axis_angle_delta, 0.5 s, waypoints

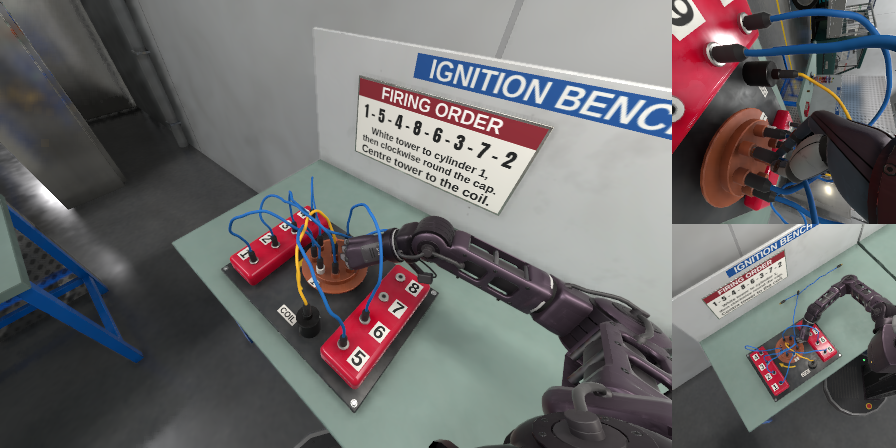R 471 -133 954, 69 10 -72, -17 98 -3, 0, tips 12 29 104, 13 47 106, 6 37 59, -8 34 53, -17 33 48. Base. Camera 128 -20 1425, 68 -15 -71, -22 -98 0

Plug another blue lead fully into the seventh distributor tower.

position: 0.0 0.0 -0.4; rotation: -0.47 0.87 0.12 0.4; gripper: 0.0; thumb: 0.3 1.9 -0.7; index: 0.3 -1.9 -0.8; middle: 0.0 0.0 -0.4; ring: 0.0 0.0 -0.3; little: 0.0 0.0 -0.3
base: 0.0 0.0 0.0
